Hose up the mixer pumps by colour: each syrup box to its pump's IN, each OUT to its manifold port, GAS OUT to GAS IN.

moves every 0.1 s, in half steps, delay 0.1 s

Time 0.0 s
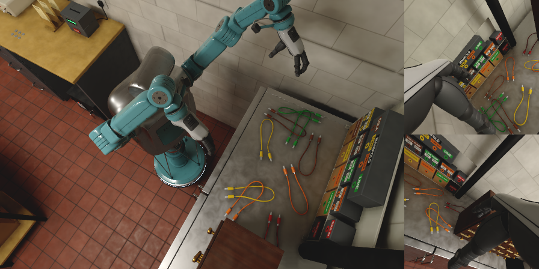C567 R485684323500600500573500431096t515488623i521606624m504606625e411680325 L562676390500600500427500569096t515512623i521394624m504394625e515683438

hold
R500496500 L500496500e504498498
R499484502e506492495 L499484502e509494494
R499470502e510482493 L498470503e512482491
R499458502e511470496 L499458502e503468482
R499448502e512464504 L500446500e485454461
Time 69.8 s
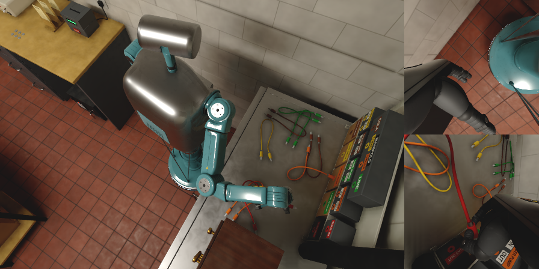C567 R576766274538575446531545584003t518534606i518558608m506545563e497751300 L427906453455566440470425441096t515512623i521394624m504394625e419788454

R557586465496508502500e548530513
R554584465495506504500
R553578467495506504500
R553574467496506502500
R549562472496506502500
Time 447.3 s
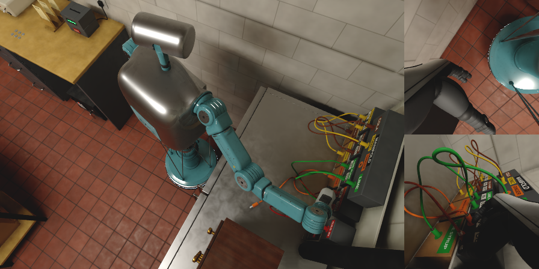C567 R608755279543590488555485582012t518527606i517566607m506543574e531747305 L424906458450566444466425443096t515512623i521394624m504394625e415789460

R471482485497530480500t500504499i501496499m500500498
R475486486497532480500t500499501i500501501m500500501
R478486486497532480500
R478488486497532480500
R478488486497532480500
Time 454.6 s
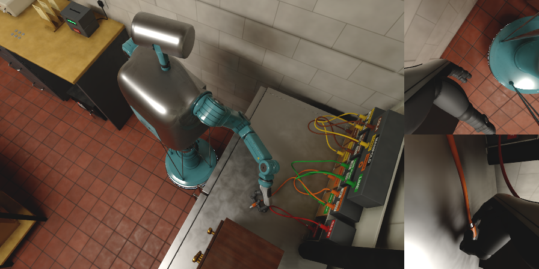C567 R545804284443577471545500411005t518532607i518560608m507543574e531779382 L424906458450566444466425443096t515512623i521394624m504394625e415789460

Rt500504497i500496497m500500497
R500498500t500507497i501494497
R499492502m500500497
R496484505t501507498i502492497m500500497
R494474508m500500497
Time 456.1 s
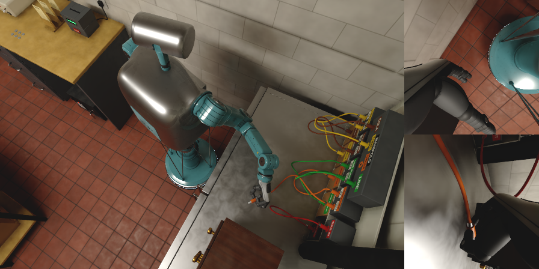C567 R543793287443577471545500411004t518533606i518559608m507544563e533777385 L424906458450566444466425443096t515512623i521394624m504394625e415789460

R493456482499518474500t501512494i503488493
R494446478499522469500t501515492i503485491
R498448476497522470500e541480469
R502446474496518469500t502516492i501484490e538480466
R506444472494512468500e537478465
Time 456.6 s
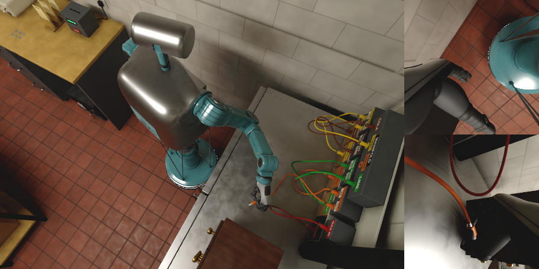C567 R543782282458588477529489405004t518533606i520559608m507545563e543772378 L424906458450566444466425443096t515512623i521394624m504394625e415789460

R512444471491504466500e530480470
R516442472488498466500t501512494i502488493m500501499e522486474
R522442474484494468500t500508497i501492496
R527442475480492470500t501507497
R533440477476490472500
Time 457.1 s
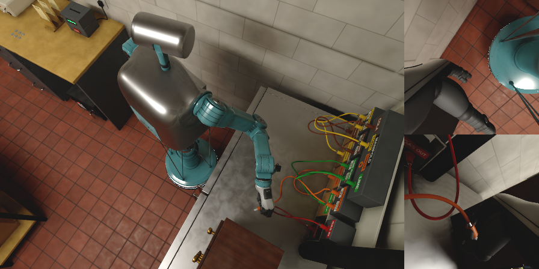C567 R548767274486594468523472407004t518533606i519559608m507545562e549768371 L424906458450566444466425443096t515512623i521394624m504394625e416788460

R537440481474486475500
R542442487471484478500
R546444495470484483500t501508496i502491495
R549446502470482487500
R551450506470480493500t501509496
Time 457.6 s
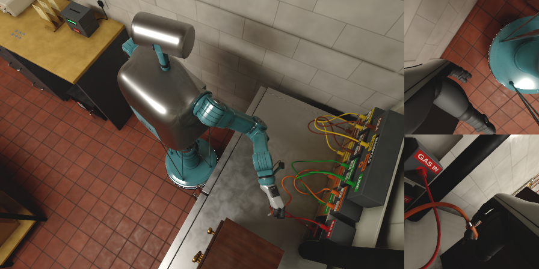C567 R558753270508585447526447419004t518533606i518559608m507546562e548769370 L424906458450566444466425443096t515512623i521394624m504394625e416788460

R552454511470478497500
R551456516470476500500i502490494
R548460519472474504500t501510496
R547464521474474508500
R546468522474474511500t501510495i501489493
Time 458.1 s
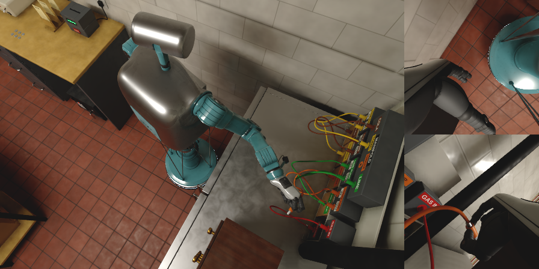C567 R574738273523566429541427446004t518533606i520559608m507546562e539776367 L424906458450566444466425443096t515512623i521394624m504394625e416788460

R542470524476474512500
R539472525478472513500t501511495
R538474526479472514500
R535478527481472516500t502511495
R535480527482472517500
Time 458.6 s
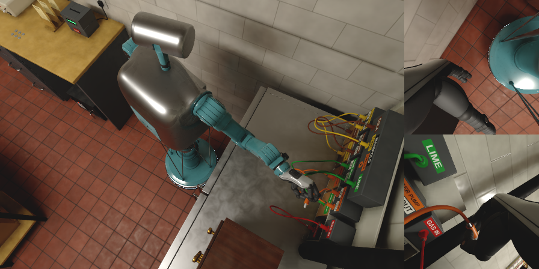C567 R585730279534554423561425474004t518533606i519559608m507546562e533780357 L424906458450566444466425443096t515512623i521394624m504394625e416788460

R532482527484472518500
R529484527486470519500
R528486529486470519500
R528486529486470519500
R528488529488470519500
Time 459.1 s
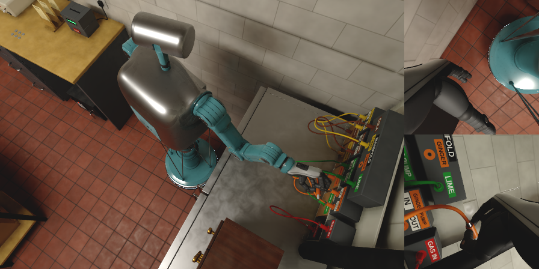C567 R593726286544550425575434500004t518533606i519559608m507546562e530779346 L424906458450566444466425443096t515512623i521394624m504394625e416788460

R525488529490470520500t501512495i502488493
R523490530490470520500
R523492530490470520500
R523494530492470521500
R521494531493468520500
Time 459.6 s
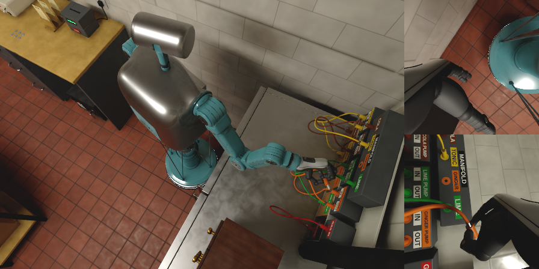C567 R600724294554551433582451528004t518533607i518559608m507546562e531774333 L424906458450566444466425443096t515512623i521394624m504394625e416788460

R520494530493468520500
R520496530494470521500t502513493i503486491
R520496530494470521500t502514493
R520498530494470521500t502516492i503485490
R520500530496468522500i503484490
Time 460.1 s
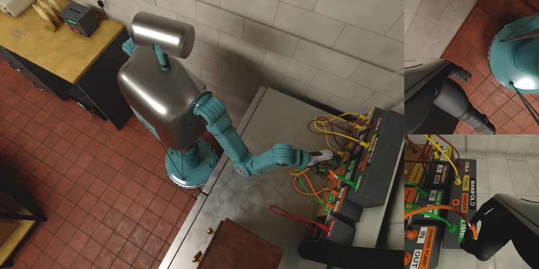C567 R607723304561559447577471557004t519533607i519559608m507546562e535763322 L424906458450566444466425443096t515512623i521394624m504394625e416788460

R520500530496468522500
R520500530497470523500
R520504533499472524500
R524506538501474526500
R529508542504476528500
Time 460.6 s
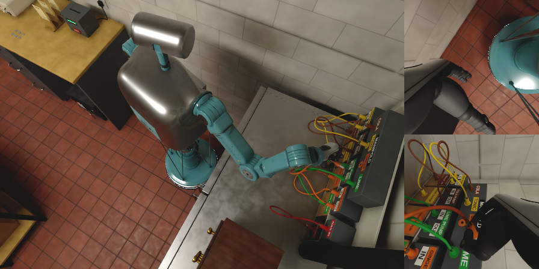C567 R612724313559571463563488577004t519533607i518559608m507546562e541752317 L424906458450566444466425443096t515512623i521394624m504394625e416788460

R529514542504478531500
R531522539503480530500
R542538527503486520500
R553550513501492508500
R555546494500496503500
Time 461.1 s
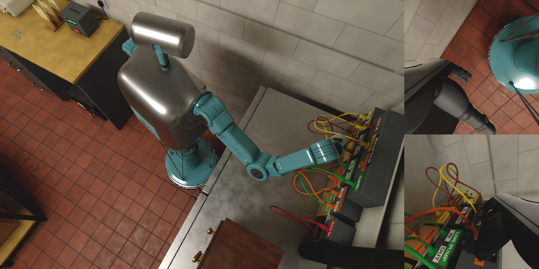C567 R622731322546585474550499586004t519533607i518559608m507546562e546744315 L424906458450566444466425443096t515512623i521394624m504394625e416788460

R550532480
R530514483
R510504493
hold
R500500500500502500500
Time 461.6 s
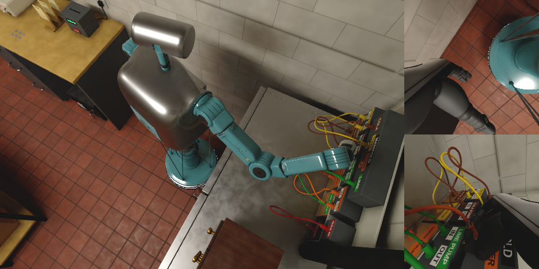C567 R630737319546585474549500587004t519533607i518559608m507546562e547742315 L424906458450566444466425443096t515512623i521394624m504394625e416788460

hold
hold
hold
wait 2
R507500498504496508500
R515500494506492515500
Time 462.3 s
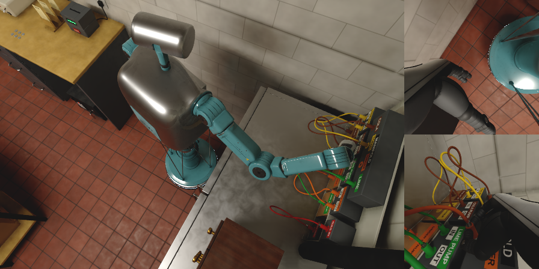C567 R630737319546585474549500587004t519533607i518559608m507546562e548740315 L424906458450566444466425443096t515512623i521394624m504394625e416789460

R516498492510492517500
R514500491510492517500
R514500491
R513498492
R512500494
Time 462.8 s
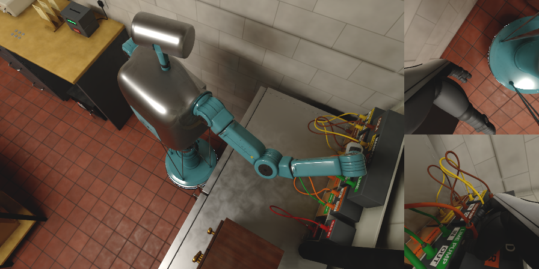C567 R633737317536592483544500590004t519533607i518559608m507546562e551730315 L424906458450566444466425443096t515512623i521394624m504394625e416788460

R512498494
R511500496
R509500494
hold
hold
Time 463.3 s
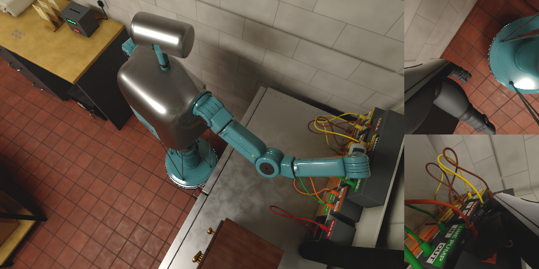C567 R636737316536592482544500590004t520534607i518558608m507546562e552727314 L424906459450566444466425443096t515512623i521394624m504394625e416788460

hold
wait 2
R510502493t499518490i504482487m500499501
R513502490t500523486i505478483
R517504488t501524485i506477482
R517502488
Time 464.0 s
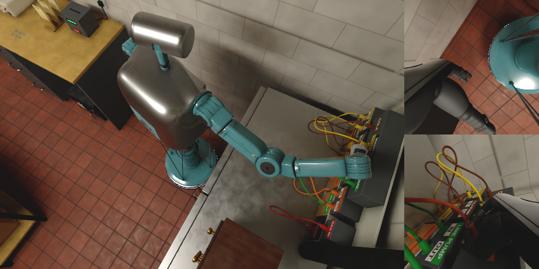C567 R637737316536592483544500590003t520534607i519559608m507545563e552725314 L424906459450566444466425443096t515512623i521394624m504394625e416788460

R519502484i505476481
R522504481t500524484i505477483
R522504481500502500500
R520504483
hold
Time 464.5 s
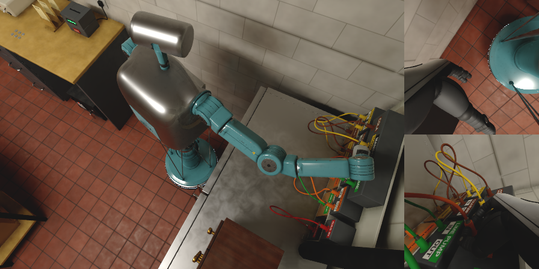C567 R639737314536592483544500590002t524535606i519559608m507545563e553721314 L424906459450566444465425443096t515512623i521394624m504394625e416788460

hold
R506502495500500500500t498518489i503481488
R503500500t499506497i501493497
R500500500t500499500i500500499
R500498500t500499500i500501500
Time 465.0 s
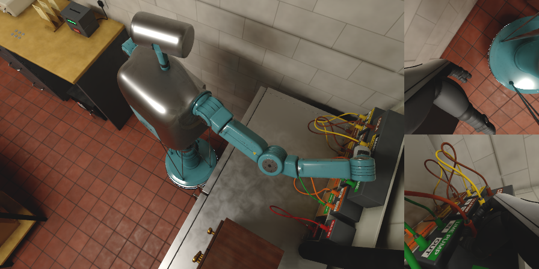C567 R639737314536592483543500590002t524535606i519559609m507545563e553722314 L424906458450566444466425443096t515512623i521394624m504394625e416788460

R496490502t500498500i500502499
R488476506t500498500i500502500
R474462515t499495501i499506500m500500502
R466456519t496494500i499507500m500499506
R476470512t495495500i499505499m500498507
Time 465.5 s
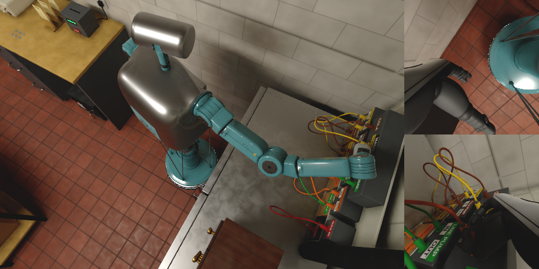C567 R635731316536592483543500590010t523530607i518564609m507544564e553723314 L424906458450566444466425443096t515512623i521394624m504394625e416788460

Rt495498499i499502499m500499507
Rt497499500m500500505
Rm500501504
R497498500498500499500
R488494509496504495500
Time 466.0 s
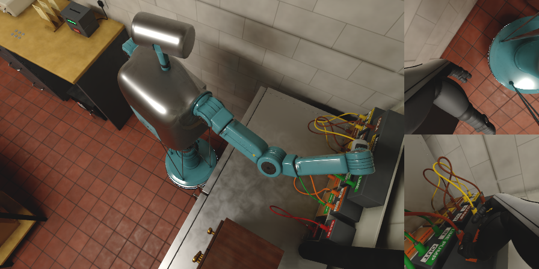C567 R633728317536592483543500590014t518526606i517568608m507543573e553723314 L424906458450566444466425443096t515512623i521394624m504394625e416788460

R480492513496508489500
R486504509494510485500
R492514504492510487500
R497514500
hold
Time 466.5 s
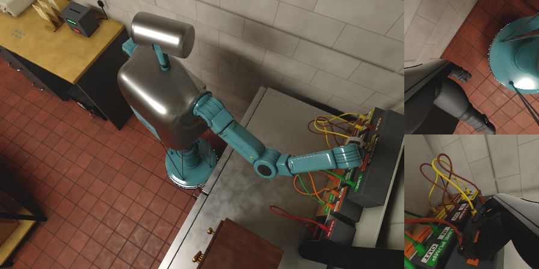C567 R630729319543587475550500587015t518526606i517568608m507544574e551735315 L424906458450566444466425443096t515512623i521394624m504394625e416789460

R500500500500500500500
hold
R501504498t499503500i500497500
R508526496t500503499i501497499
R513546492t500502500i500498500
R514544491t500503499i500497499m500500499
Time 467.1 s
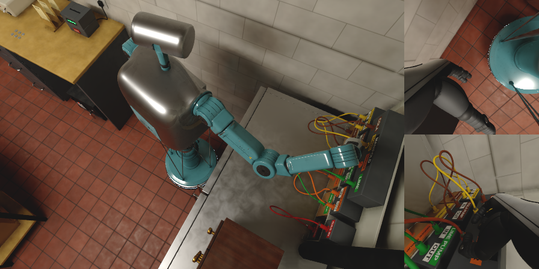C567 R631733318543587475550500587011t517529606i518565607m507544574e550737316 L424906458450566444466425443096t515512623i521394624m504394625e416788460

R510528493t501507497i501493497m500500497
R507512498t500499500i500499500m499500500
Rt500498501i500502501
R502500501i499504502m500500502
R503500500t500501501i500498501
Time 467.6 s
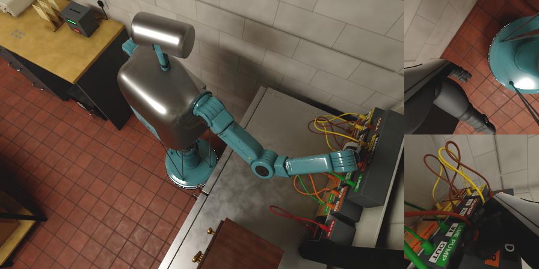C567 R633738317543587475550500587009t518530606i518564607m506544574e550739316 L424906458450566444466425443096t515512623i521394624m504394625e416788460

R503500500t500504501i500496501
Rt500504500i501495500
Rt500504500i501495500
Ri501495500
Rt500502500i500495500
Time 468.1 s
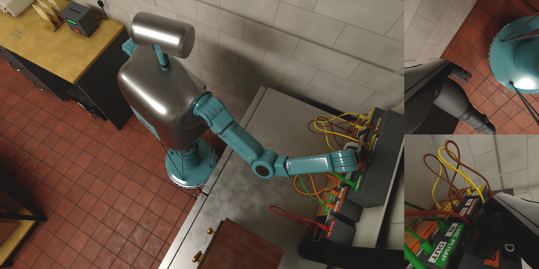C567 R634738317543587475550500587002t518534606i519558608m506544574e550738316 L424906458450566444466425443096t515512623i521394624m504394625e416788460

Rt500502500i500495500
Rt500503500i500495500
Rt500503500i500499500
Rt500504499i500500499
Rt500502498i501496498
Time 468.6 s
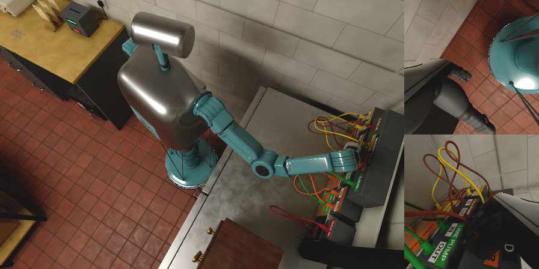C567 R633738317543587475550500587000t518536607i519555609m506544574e550738316 L424906458450566444466425443096t515512623i521394624m504394625e416788460

Rt501505496i502492495m500500497
Rt501506496i502491495
R504500498m500500497
R507498498m500500497
R510498493m500500497
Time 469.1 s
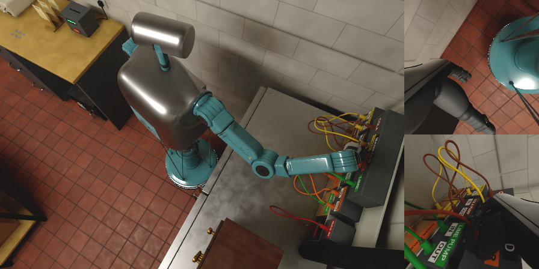C567 R634738317543587475550500587000t519536606i520553608m507544570e550738316 L424906458450566444466425443096t515512623i521394624m504394625e416789460

R516498489t500508497i500492496m500500497
R520500487t500509496i501491495m500500497
R522500484t500510495i501490494m500500497
R523500483t500512494i502488493m500500497
R523500483t500513494m500500497
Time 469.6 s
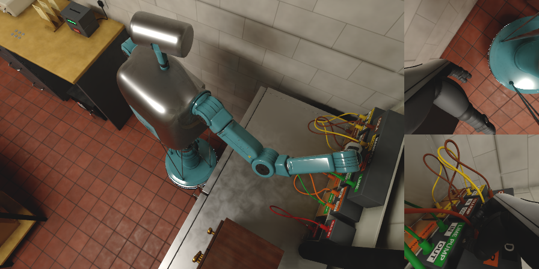C567 R634738317543587475549501587000t519536605i521553606m507544566e550736316 L424906459450566444465425443096t515512623i521394624m504394625e415789460

R522502484t500514494i501487493m500501498
R520502483m500501498
hold
hold
R512500491t500511495i501489494m500500501
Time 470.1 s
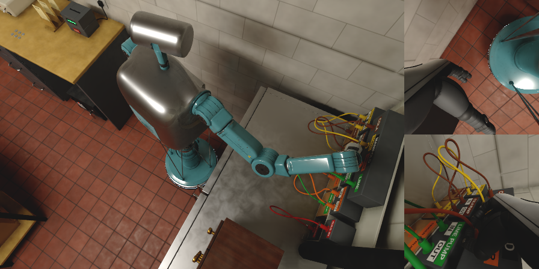C567 R635738317543587475549501587000t519536604i520553606m507545563e550737316 L424906459450566444465425443096t515512623i521394624m504394625e416789460

R503500500500500500500t499503499i500499499m500499505
R503500500t498494502i498510501m500499509
R503498500t498491502i497515501m500501508
R495488504t498490503i497515501m500500506
R486478509t500494501i499508501m500500504
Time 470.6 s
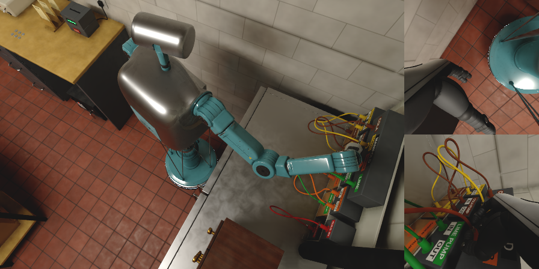C567 R634737317543586475549501587012t517528607i518566607m507544572e550737316 L424906458450566444466425443096t515512623i521394624m504394625e416788460

R481464508t500498500i499502500
R484458508i500499500
R491472506
R496490502
hold
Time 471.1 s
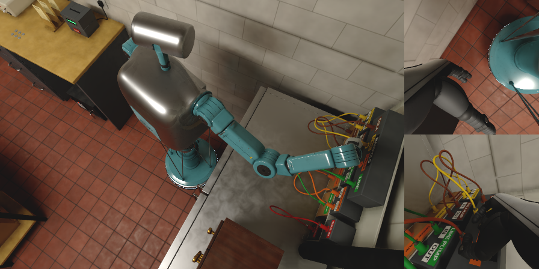C567 R631730319543587475549501587015t517526607i517568608m507544575e551735316 L424906458450566444466425443096t515512623i521394624m504394625e416788460

hold
R477488520499500492500t500497500i500503500
R452478544498500483500t499492500i499508500
R437480560497500478500t498491501i499509500
R434486568497500478500t499494500i499506500e476562512
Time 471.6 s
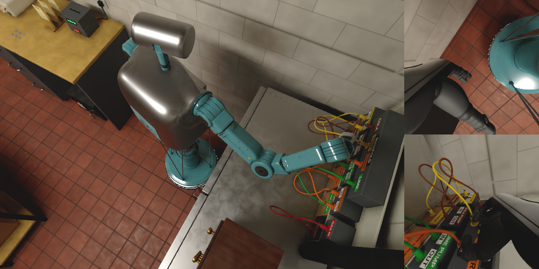C567 R623726327552581473549497587025t516520607i516574608m507544575e549743318 L424906458450566444466425443096t515512623i521394624m504394625e416788460

R434494570498500476500
R433496572498498476500
R437498570498498476500
R442502567498500476500
R451504558498500476500
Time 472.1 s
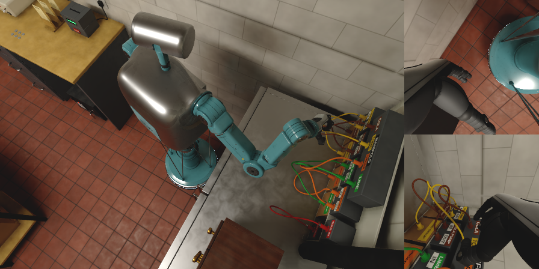C567 R607724345569566471548488587028t516517607i516577608m507544575e542758322 L424906458450566444466425443096t515512623i521394624m504394625e415789460

R459504547497498478500
R477502527498498486500
hold
R500502500
hold
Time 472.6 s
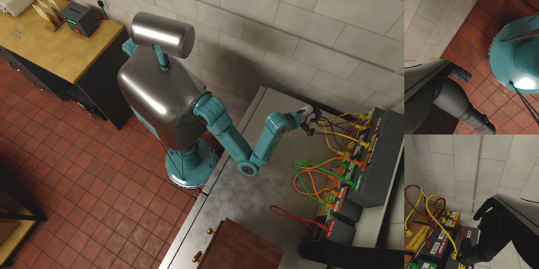C567 R602724352576558471545485588028t516517607i516577608m507544575e538763325 L424906458450566444466425443096t515512623i521394624m504394625e415789460

hold
hold
hold
hold
hold
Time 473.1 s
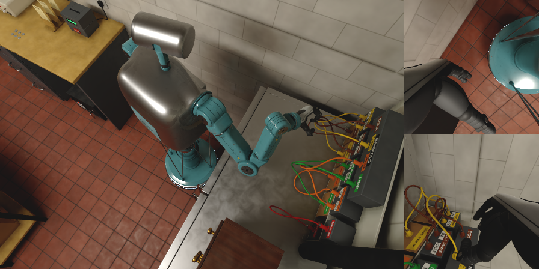C567 R602725351576558471545485588028t516517607i516577608m507544575e538763325 L424906458450566444466425443096t515512623i521394624m504394625e415789460

hold
hold
hold
hold
hold
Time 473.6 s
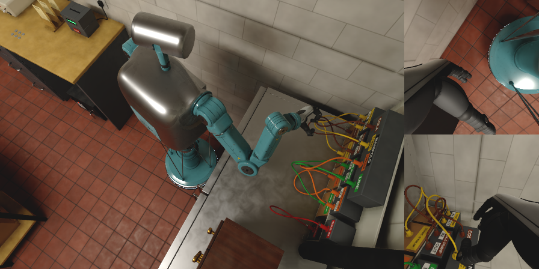C567 R602725351576558471545485588028t516517607i516577608m507544575e538763325 L424906458450566444466425443096t515512623i521394624m504394625e415789460

done
